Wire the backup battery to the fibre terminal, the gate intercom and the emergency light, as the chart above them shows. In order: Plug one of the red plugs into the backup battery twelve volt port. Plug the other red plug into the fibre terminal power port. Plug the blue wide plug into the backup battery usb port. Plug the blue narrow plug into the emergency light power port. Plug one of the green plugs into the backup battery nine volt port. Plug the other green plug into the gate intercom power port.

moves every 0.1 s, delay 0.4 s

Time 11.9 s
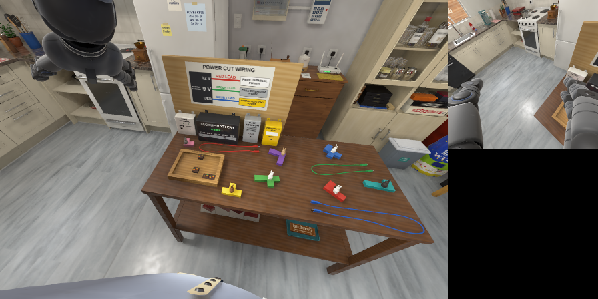C545 R422545354442557558580530552153t500408677i515590678m485590678e575478331 E519545

B502567505
B502564505
B502560504
B502555504
B501551504
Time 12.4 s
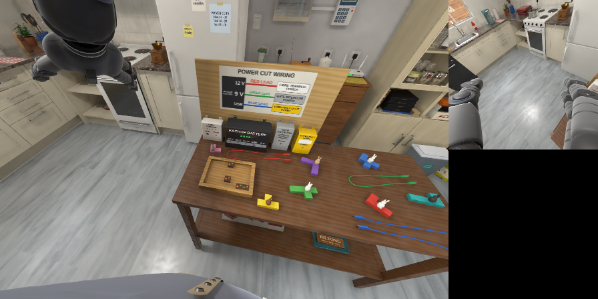C545 R422545354442557558580530552153t500408677i515590678m485590678e575478331 E519545

B501546504
B502541503
B502535502
B501529502
B500523502
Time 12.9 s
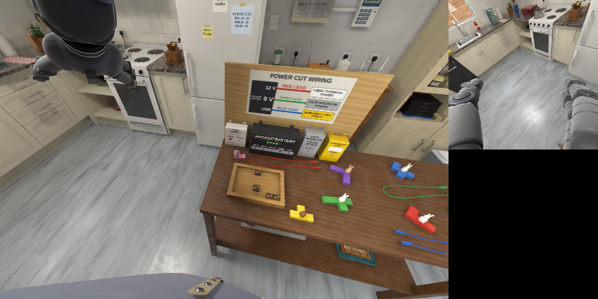C545 R422545354442557558580530552153t500408677i515590678m485590678e575478331 E519545

B500516501
B500510501
hold
hold
hold
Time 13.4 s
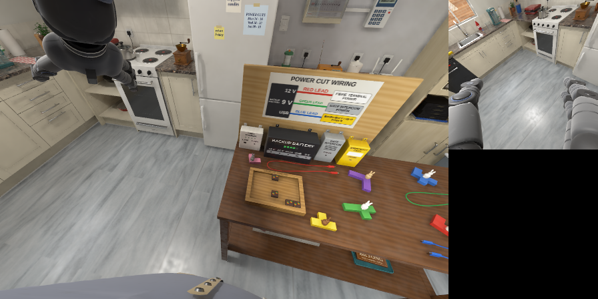C545 R422545354442557558580530552153t500408677i515590678m485590678e576478331 E519545

hold
hold
hold
E490500
E465501
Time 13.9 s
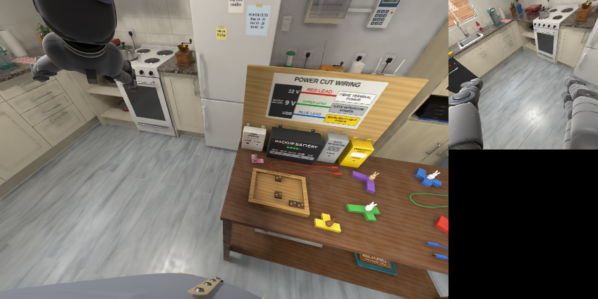C545 R422545354442557558580530552153t500408677i515590678m485590678e575478332 E519545

E431502
E400502
E382502
E382502
E400502
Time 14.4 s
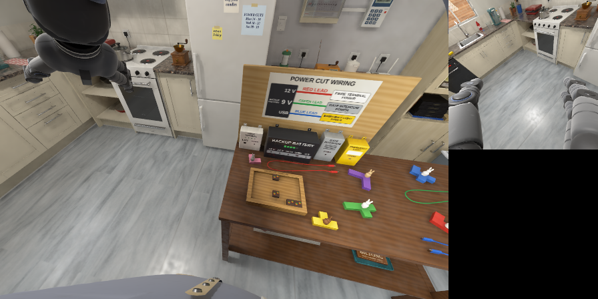C545 R417545351439557556578530555153t500408677i515590678m485590678e571478334 E517545

E434502
hold
hold
hold
hold
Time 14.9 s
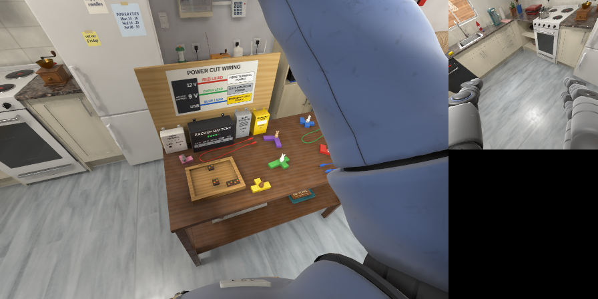C546 R367545286419557515537530588153t500408677i515590678m485590678e506478354 E485546

hold
hold
R500499502499501500500t500502500i500498500m500498500
R500500506497503500500t500511500i500489500m500489500
R501500514494506500500t500512500i500488500m500488500
R501500521491509500500t500510499i500489499m500489499
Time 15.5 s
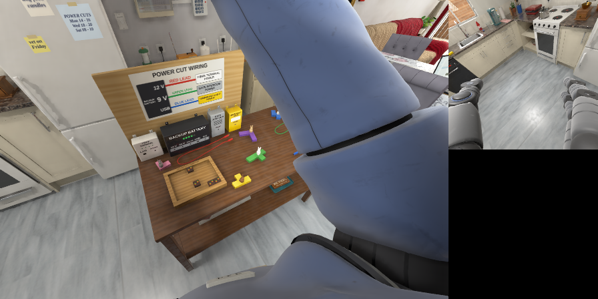C546 R361545269418557505526530592153t500408677i515590678m485590678e491478353 E478546

R502500530488512500500t500508499i500490499m500490499
R503500537485516500500t500507500i500489500m500489500
R505499546482520501500t500506500i500488500m500488500
R507500552479522501500t500506500i500488500m500488500
R510502560476525502500t500507500i500488500m500488500
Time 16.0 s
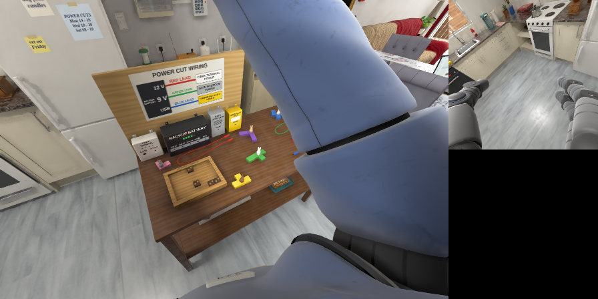C546 R361545277418557507535539585133t500421677i515576678m485576678e493480357 E478546

R513504564474527502500t500508500i500488500m500488500
R516506565474529503500t500509500i500488500m500488500
R517507564475529503500t500509500i500488497m500488497e532520523
R520508563475529503500t500509500i500488492m500488492
R522509562475530504500t500509500i500487486m500487486e534518519
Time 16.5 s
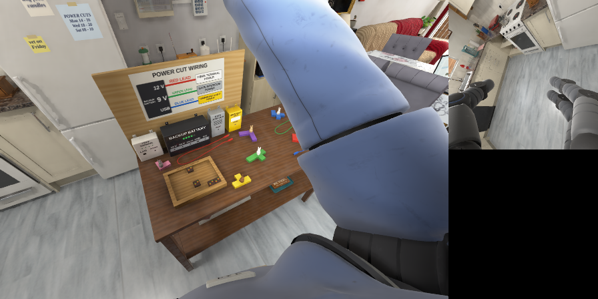C546 R365546305422560516560567544104t500432677i515558678m485558678e504489369 E478546

R525513561475530504500t500510500i500488485m500488485e539505513
R527514560476530505500t500510497i500489490m500489490e539505511
R530514557477531505500t500512490i500490495m500490495e536516514
R532517556477531505500t500512486i500491499m500491499e535520514
R534519555477531505500t500512485i500495499m500495499e540506508
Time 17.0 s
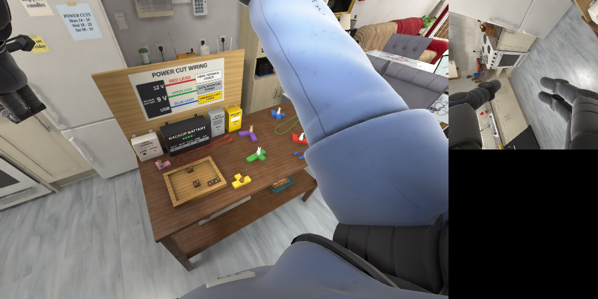C546 R376551341429566525560575474070t500445677i515538667m485538667e522500381 E478546

R537520553477531505500t500510491i500497500m500497500e540507507
R539520549478531506500t500508496e537517509
R541523548479532506500t500506499e535526511
R542524546479532506500t500505500e537511504
R544526543479532506500t500499500i500499500m500499500e539506501
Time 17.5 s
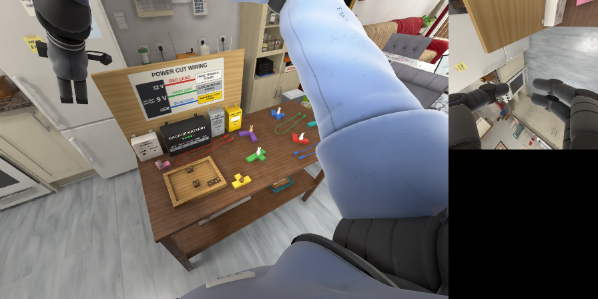C546 R393560372439572532522554419038t500465661i515525660m485525660e542504386 E478546

R547524540481532506500t500503500e538513502
R548527538481532506500e537519503
R550528536481533505500e537508498
R551528533482533505500e537508497
R552529529483534505500i500501500m500501500e536517499
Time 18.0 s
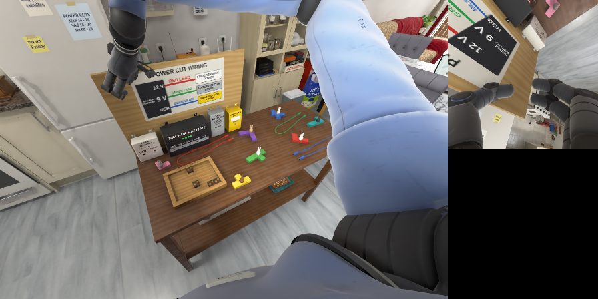C546 R416574398449579534464517408031t500471659i515524660m485524660e563511389 E478546

R554531527483534505500e536522499
R555532525484533505500e536510494
R555532521485533505500e537508492
R555532517486534505500e536516493
R556534515486534504500e535523494
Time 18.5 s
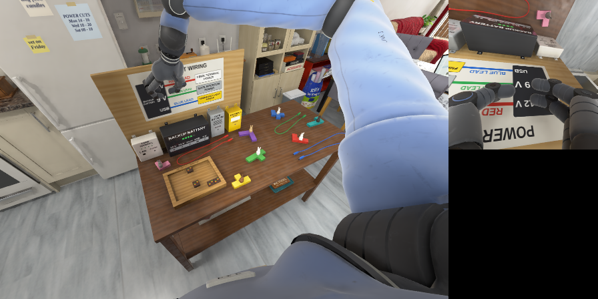C546 R444590417461586534417483446027t500474659i515524660m485524660e583518389 E478546

R557535512486533503500e535519492
R556536510487532503500e534509489
R554538506489531503500e532512489
R550539503490529502500e529521491
R544541501491525501500e524525493
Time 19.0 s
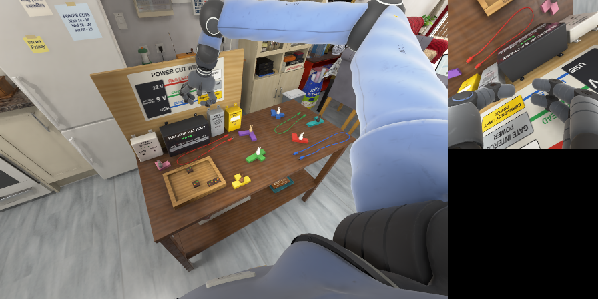C546 R474608428472592529406468511028t500475659i515524660m485524660e602526385 E478546

R537542500493521501500e522523493
R529540499495517501500
R522539497496513500500
R514535497498508500500
R507528498499504500500
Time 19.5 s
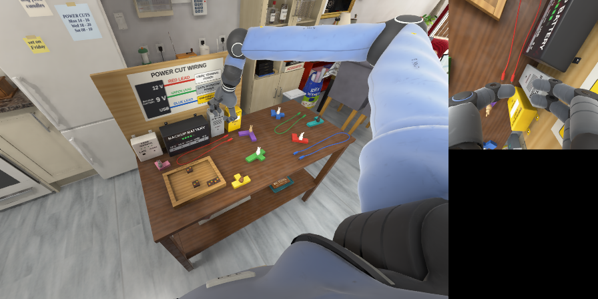C546 R501630431481596523427471562028t500475659i515524660m485524660e618534380 E478546

R502520499
R500515499
R499509499
R500504498e500502500
R500501498e502500499
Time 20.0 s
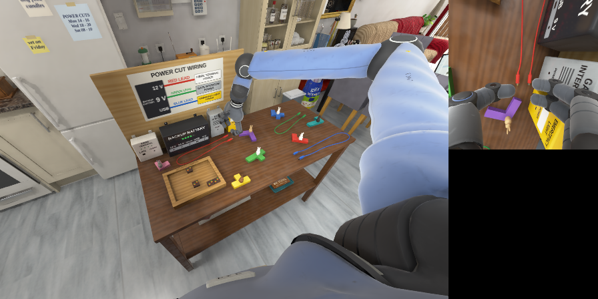C546 R510650430484597520440474575028t500475659i515524660m485524660e623545378 E478546

R499499499
hold
hold
hold
hold
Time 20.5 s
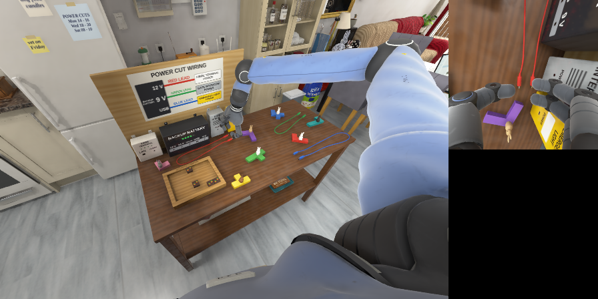C546 R510654430484597520439474575028t500475659i515524660m485524660e623546379 E478546

R499498498
R499497497
hold
hold
R499498499
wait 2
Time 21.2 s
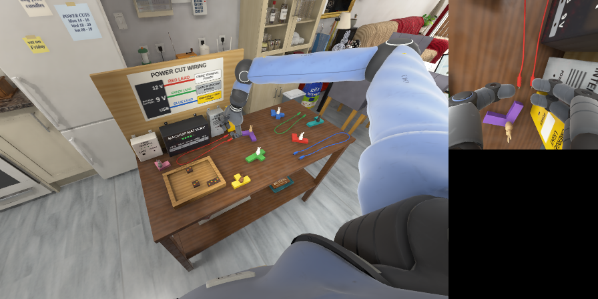C546 R510653430484597520439474575028t500475659i515524660m485524660e623546379 E478546

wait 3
R499507500500501500500
R499516502500502500500
R499523503499502499500
R498524504499502499500
R498525503e493511504
R500524501
R500517500
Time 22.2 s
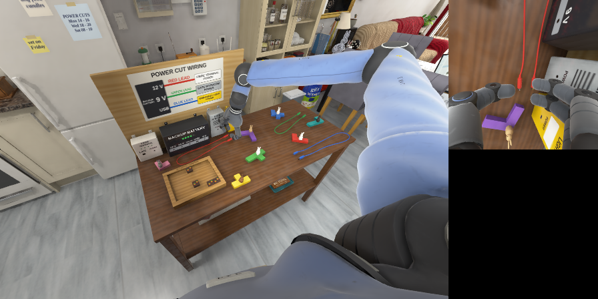C546 R509658431485597520441475576028t500475659i515524660m485524660e622548379 E478546

R500512498
R500506498
hold
R499500499
hold
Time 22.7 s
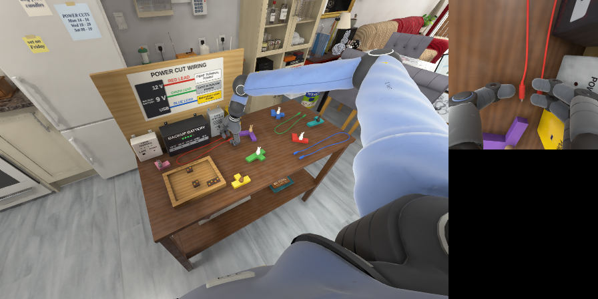C546 R509670433486597519442476578028t500475659i515524660m485524660e619553381 E478546

Rt500504500i500496500m500496500
Rt500505500i500495500m500495500
Ri500495500m500495500
Rt500503500i500495500m500495500
Rt500503500i500495500m500495500
Ri500495500m500495500
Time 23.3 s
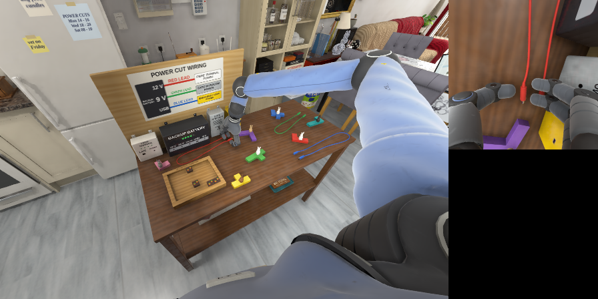C546 R509671433486597519442476578025t500476658i515523660m485523660e618554382 E478546

Rt500503500i500495500m500495500
Rt500504500i500495500m500495500
Ri500495500m500495500
Rt500504500i500495500m500498500
Rt500504500i500495500m500501500
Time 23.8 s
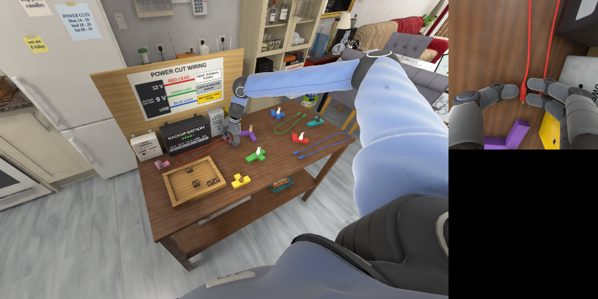C546 R509671433486597519442476578012t500481658i515515660m485515660e619554382 E478546

Rt500502499i500499499m500497499
Rt500508495i500494496m500491496
Rt500514491i500489493m500486493
Rt500515490i500488493m500485492
hold
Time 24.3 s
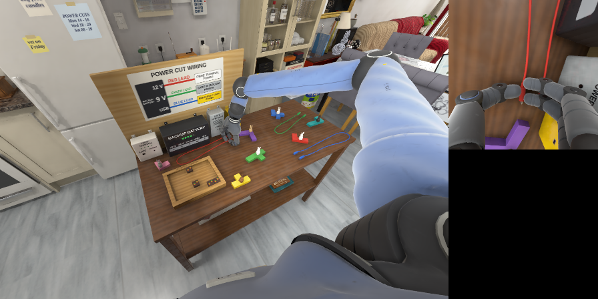C546 R509672432486597519442476577004t500485659i515509661m485513660e619554381 E478546

Rt500516490i500488493
hold
hold
R499493499
R499486499
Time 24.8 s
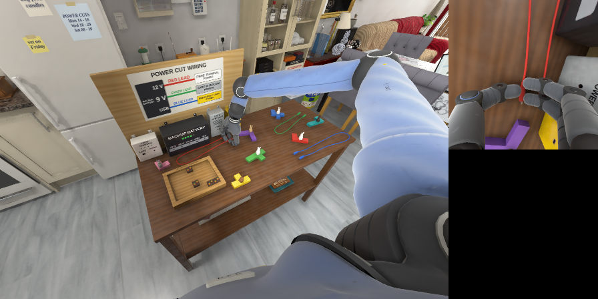C546 R509671432486597520442476577003t500485659i515509660m485512660e619554381 E478546

R499474499
R500463499500499500500e505484497
R499450500501496500500e505476496
R499440500501493500500e508474494
R499435500502489500500e510474492
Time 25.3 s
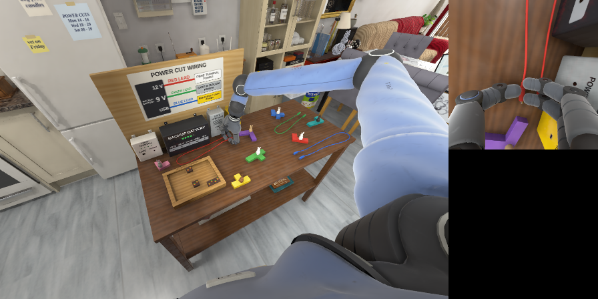C546 R509668432485597520442476577003t500485660i515509660m485511660e619554381 E478546

R499433501503485500500e511474491
R498433501504482499500e507474492
R498433502505480498500e506474492
R498433502506479498500e505476492
R498432502507479497500e504475492
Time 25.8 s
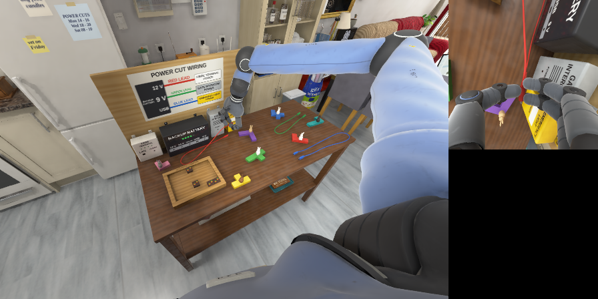C546 R509640433482596521432473568003t500485660i515509660m485511660e624541378 E478546

R498432502507480497500e500473493
R497432501508480496500e499473493
R497433501508480495500e498473493
R498433501509480495500e497474493
R498433501509481494500e497472492
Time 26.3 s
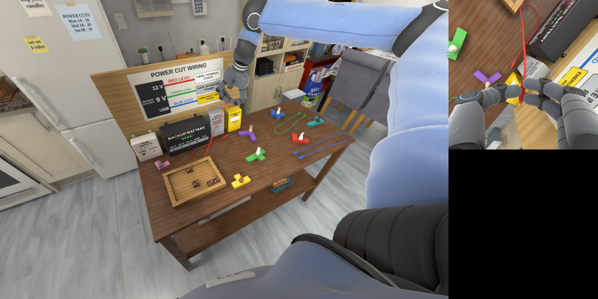C546 R509604434477594524412470536003t500485660i515509660m485511660e627527373 E478546

R498433501510482494500e495471492
R497433501511482494500e494472492
R497433500511482493500e495469489
R498433501512483493500e495464485
R498433501512484493500e495462482
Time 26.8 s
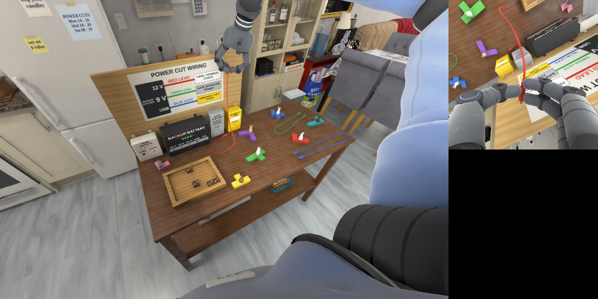C546 R508569436475592531403475497003t500485660i515509660m485511660e627512369 E478546

R498433500511486494500e494462481
R498433499509489494500e492462480
R499433499507492496500e489460479
R499433499504495497500e486459477
R499433499502498499500e482457474
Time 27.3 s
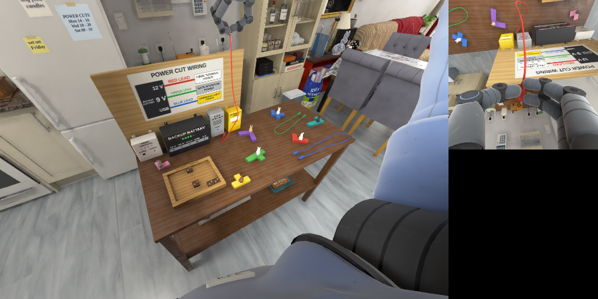C546 R507534437474587541408491462003t500485660i515509660m485511660e623493362 E478546

R500433498e480456472
R504436498e480455466
R509441498e481455461
R515448499e485460460
R521454499e490472471
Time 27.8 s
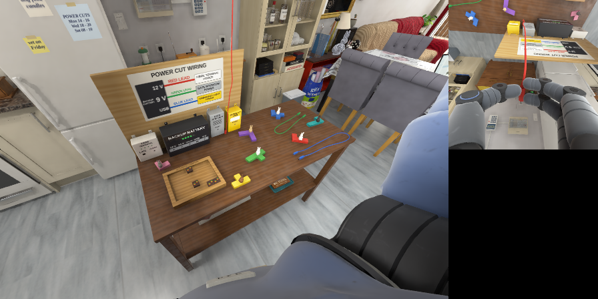C546 R507499438474585545413499452003t500485660i515509660m485511660e616470349 E478546

R527463500e497486483
R532471501e502494489
R534478501e507498491
R535483499e510499491
R534490499e513501491
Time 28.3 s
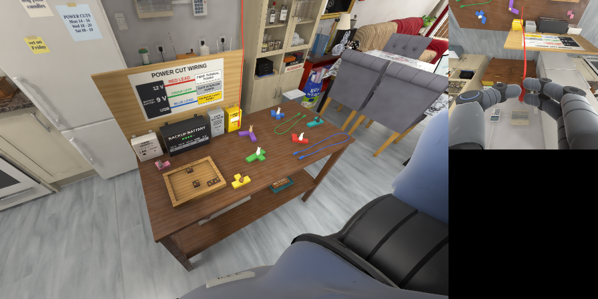C546 R515471438474585546412499452003t500485660i515509660m485511660e607448330 E478546

R534495498e515503491
R534498499e515504492
R536499500e516504492
R536500500e516505493
R535500499e516506493
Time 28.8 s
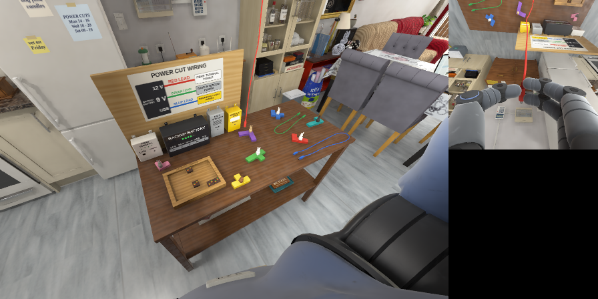C546 R534463439473585546412499452003t500485660i515509660m485511660e611446323 E478546

R534505499e518508494
R534510499e522512496
R533517499e526516498
R530523500
R524530499
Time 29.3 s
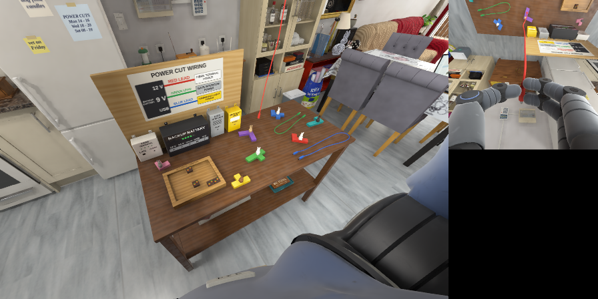C546 R553463440474585546412499452003t500485660i515509660m485511660e620447318 E478546

R518536498
R509543497e534536510
R500547496
R489548494
R480545490499500499500e520536518
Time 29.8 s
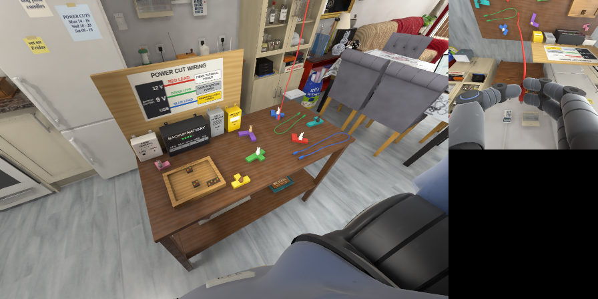C546 R569476441474585546412499452003t500485660i515509660m485511660e634456316 E478546

R475539487
R475534488
R477528489498500500500
R480523490
R484517492499499500500
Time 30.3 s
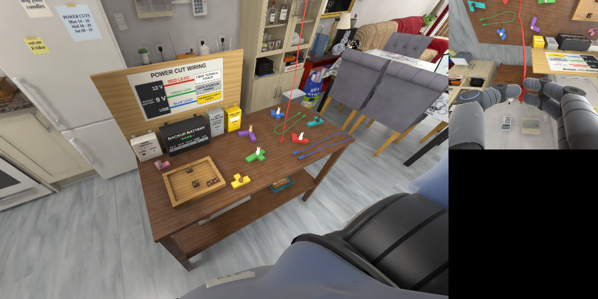C546 R565502438475585546412500453003t500485660i515509660m485511660e648473322 E478546

R489511494499499500500
R494504496
R497500497
hold
hold
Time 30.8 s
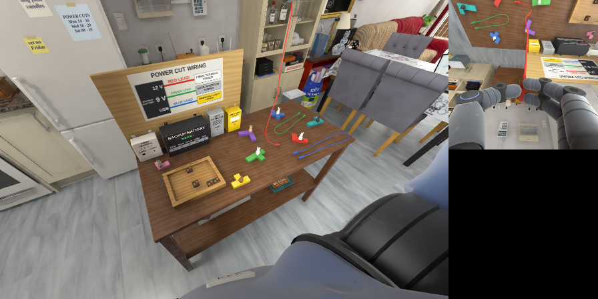C546 R555515434476586545412500452003t500485660i515509660m485511660e650480327 E478546

hold
R492507495e500501501
R483517492499500499500
R474526488498500499500
R467534486497500498500
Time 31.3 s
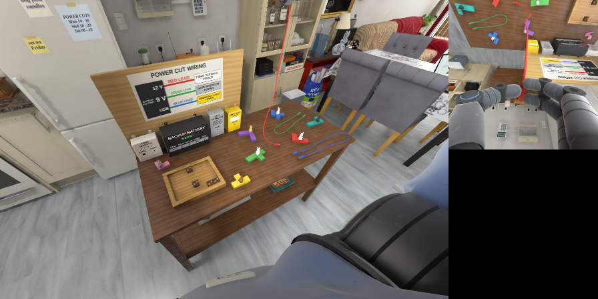C546 R554516434475586544412499452003t500485660i515509660m485511660e650480327 E478546

R460544483496500498500e487501517
R452552480495500498500e481499521
R448556478495499497500e475498525
R448556477494499497500e471499528
R448556477494500498500e467499530
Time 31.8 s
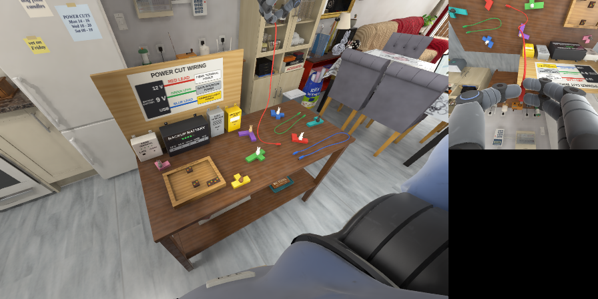C546 R542530429478589541412500453003t500485660i515509660m485511660e647480331 E478546

R448557478494500498500e463500532
R449557478495499498500e458502534
R448556478495499498500e454505535
R448556478494500498500e450507536
R448557479494500498500e446511536
